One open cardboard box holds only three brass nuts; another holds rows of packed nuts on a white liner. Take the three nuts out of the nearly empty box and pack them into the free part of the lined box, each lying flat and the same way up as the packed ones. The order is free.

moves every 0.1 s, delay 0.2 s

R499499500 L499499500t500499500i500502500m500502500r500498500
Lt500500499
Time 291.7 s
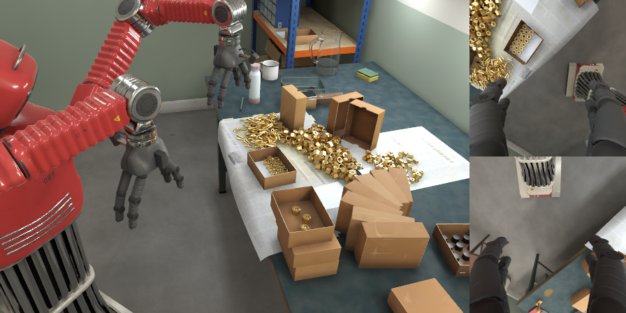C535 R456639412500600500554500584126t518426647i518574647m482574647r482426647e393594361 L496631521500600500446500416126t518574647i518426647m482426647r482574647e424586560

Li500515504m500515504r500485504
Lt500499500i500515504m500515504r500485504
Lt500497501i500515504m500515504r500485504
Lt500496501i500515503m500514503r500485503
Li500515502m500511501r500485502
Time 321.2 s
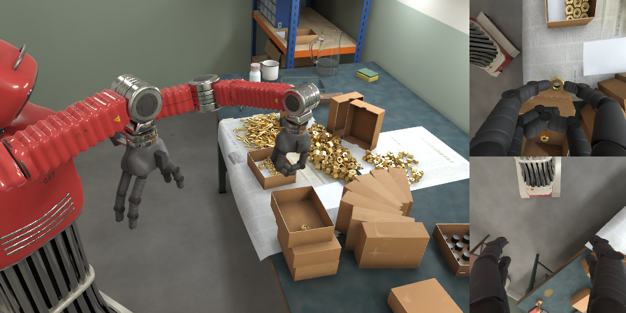C535 R456639412500600500554500584126t518426647i518574647m482574647r482426647e393594361 L536673478492600500596507529016t518530640i518497643m482510625r482481597e477633526

L496505520500481500500
L496505519500482500500
L496505520500481500500
L496505519500481500500
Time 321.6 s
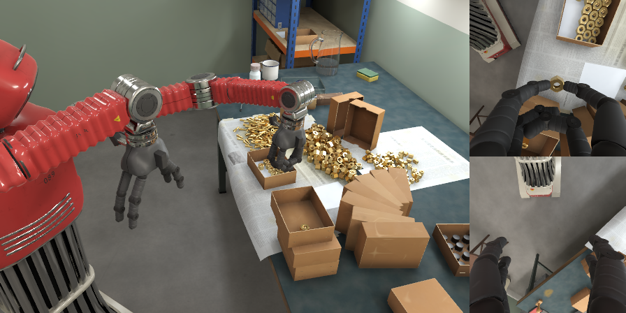C535 R456639412500600500554500584126t518426647i518574647m482574647r482426647e393594361 L535675486493600498584507554016t518530640i518497643m482510625r482481597e475635534

L496506520500481500500
L496506519500482499500
L496506520500481499500
L495506520500481500500
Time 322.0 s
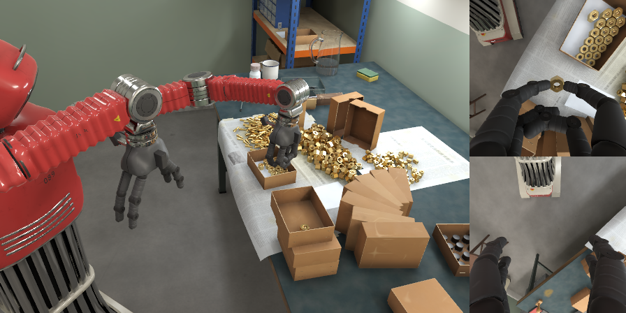C535 R456639412500600500554500584126t518426647i518574647m482574647r482426647e393594361 L534678494493600497566507574016t518530640i518497643m482510625r482481597e471637541

L496507520500481500500
L496508519500481500500
L496508520500481500500
L496508520500481500500
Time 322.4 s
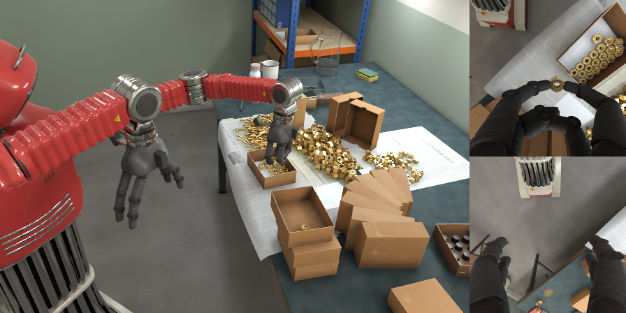C535 R456639412500600500554500584126t518426647i518574647m482574647r482426647e393594361 L532681502495600495543507590016t518530640i518497643m482510625r482481597e467639548

L496508519500481500500
L495508520500481500500
L495508520500481499500
L496509520500481499500
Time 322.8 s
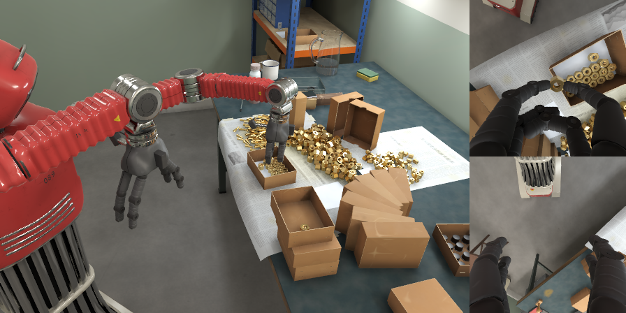C535 R456639412500600500554500584126t518426647i518574647m482574647r482426647e393594361 L531685509497600494521506598016t518530640i518497643m482510625r482481597e463640554

L496510520500481500500
L496510519500481500500
L496510518500481500500
L496508516500485500500
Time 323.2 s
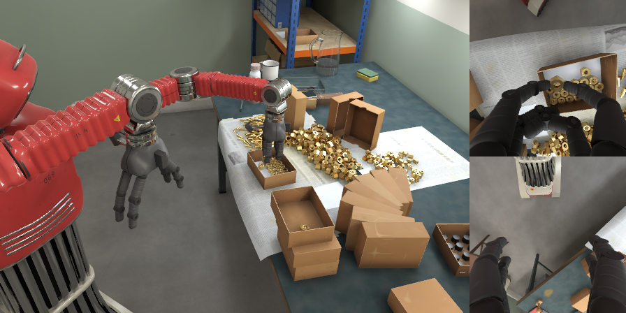C535 R456639412500600500554500584126t518426647i518574647m482574647r482426647e393594361 L529690519499600493490506599016t518530640i518497643m482510625r482481597e458642560

L497505511500490500500
L498503507500494500500
hold
hold
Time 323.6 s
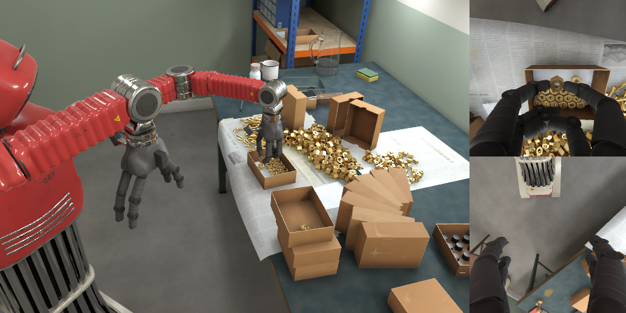C535 R456639412500600500554500584126t518426647i518574647m482574647r482426647e393594361 L528694525501600494468506595016t518530640i518497643m482510625r482481597e454642564

hold
L500513499499500499500
L499527498499500498500
L499531500499500498500
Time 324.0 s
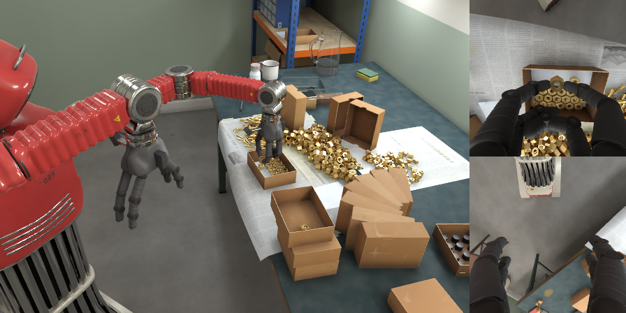C535 R456639412500600500554500584126t518426647i518574647m482574647r482426647e393594361 L528695525501600493466507594016t518530640i518497643m482510625r482481597e454642564

L499525501
L499519501
L499514500
L500509500
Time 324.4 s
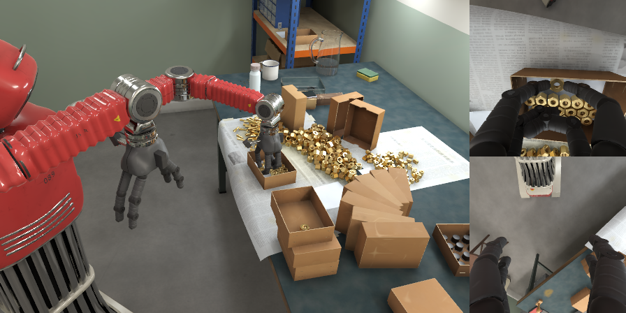C535 R456639412500600500554500584126t518426647i518574647m482574647r482426647e393594361 L528707525503600492466508594016t518530640i518497643m482510625r482481597e452644565

L500505500
hold
hold
hold
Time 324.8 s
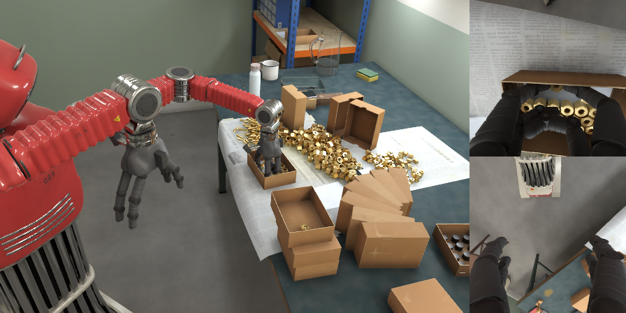C535 R456639412500600500554500584126t518426647i518574647m482574647r482426647e393594361 L528711525503600492466508594016t518530640i518497643m482510625r482481597e453644565

Lt500503501i500491504
Lt500504500i500487505
Lt500504499i500487505
Lt500502500i500495502
Lt500500501i500502500
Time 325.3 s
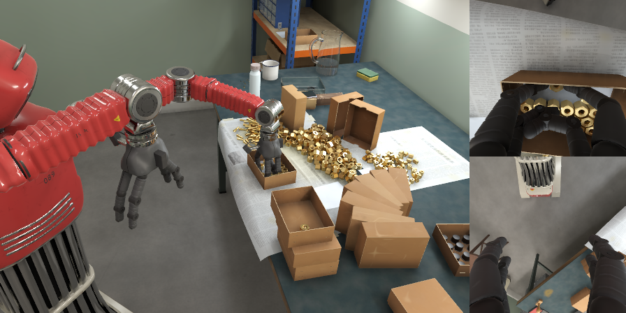C535 R456639412500600500554500584126t518426647i518574647m482574647r482426647e393594361 L528711525503600492466508594020t518531640i518494645m482510625r482481597e453644565

Li500505499
Lt500499501
Li500502499
Li500501499
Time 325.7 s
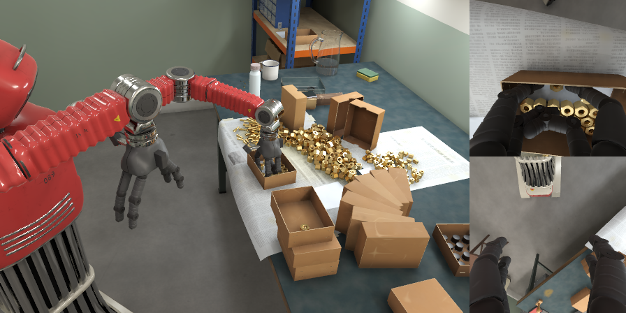C535 R456639412500600500554500584126t518426647i518574647m482574647r482426647e393594361 L528711525503600492466508594030t518533641i518487648m482510625r482481597e453644565

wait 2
L499491501
L499481501
L499464500
L500452498
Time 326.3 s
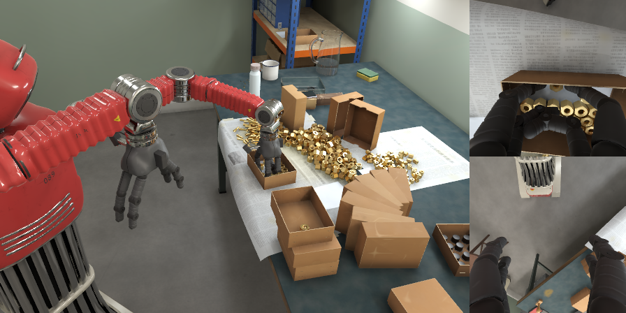C535 R456639412500600500554500584126t518426647i518574647m482574647r482426647e393594361 L528711525503600492466508594026t518533641i518490647m482510625r482481597e453644565

L503449488500503499500
L505454475500505498500e513492488
L508459464499507497500e517492484
L510466458499508496500e519492480
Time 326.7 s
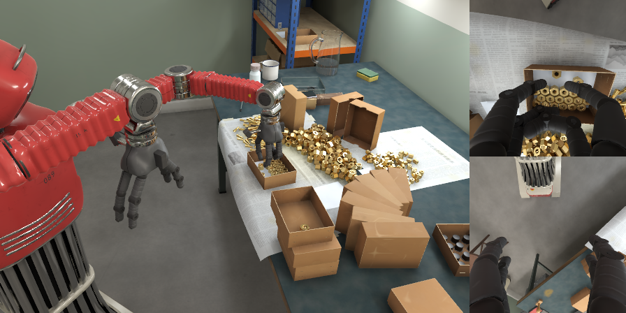C535 R456639412500600500554500584126t518426647i518574647m482574647r482426647e393594361 L529693523504600492467509594026t518533641i518490647m482510625r482481597e453642564

L510472455500509495500e521492477
L511474453500509495500e521492474
L511477452499509495500
L511480451499509494500
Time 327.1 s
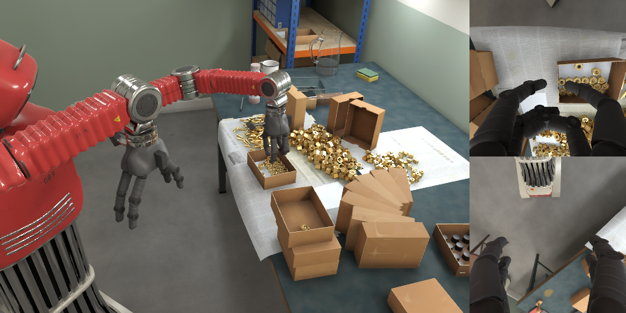C535 R456639412500600500554500584126t518426647i518574647m482574647r482426647e393594361 L532680509507599490477511597026t518533641i518490647m482510625r482481597e461639556

L511482451499510494500
L511483449499510494500
L512485448499510494500
L512488447499510494500
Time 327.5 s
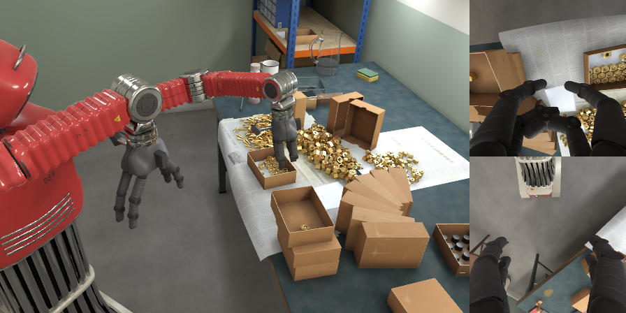C535 R456639412500600500554500584126t518426647i518574647m482574647r482426647e393594361 L538670486514598488493513599026t518533641i518490647m482510625r482481597e470636544

L512492448499510494500
L512494449499510494500
L511498449499510494500
L511501450499510494500e509496463
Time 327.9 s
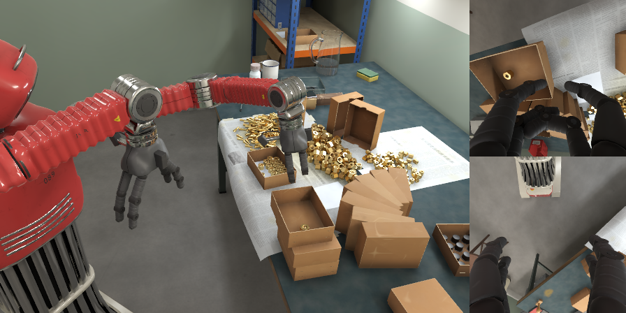C535 R456639412500600500554500584126t518426647i518574647m482574647r482426647e393594361 L544666464520597485509514599026t518533641i518490647m482510625r482481597e477633528

L509503458499508495500
L507502470499506496500
L503501485
L500500495499501499500
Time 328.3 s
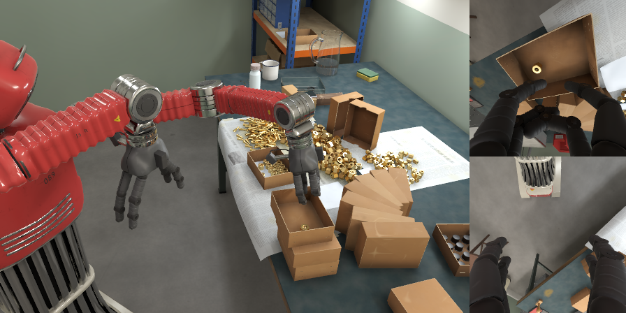C535 R456639412500600500554500584126t518426647i518574647m482574647r482426647e393594361 L549666443525595481523514596026t518533641i518490647m482510625r482481597e480632513

hold
hold
Li500493500
Lt500482498i500493499
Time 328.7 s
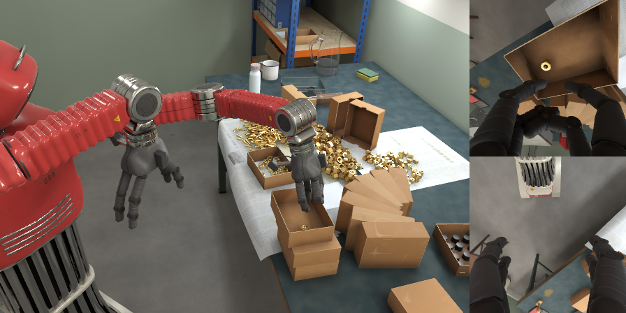C535 R456639412500600500554500584126t518426647i518574647m482574647r482426647e393594361 L549667439526594479526514596026t518533641i518490647m482510625r482481597e481632510

Lt500484500i500493500
L500498501t500484499i500491500
Lt500487499i500490501
Li500490501
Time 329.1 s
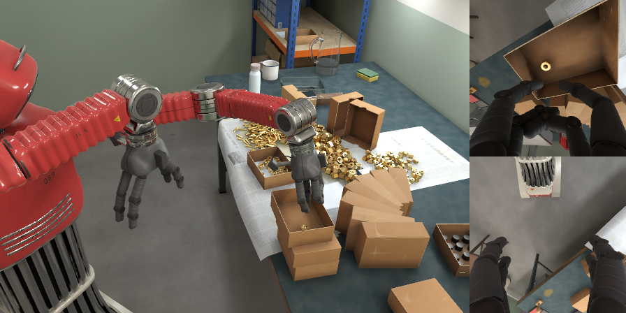C535 R456639412500600500554500584126t518426647i518574647m482574647r482426647e393594361 L549667439526594479526514596020t518520641i518484646m482510625r482481597e481632510

Li500490500
Li500490500
Li500490500
Li500492500
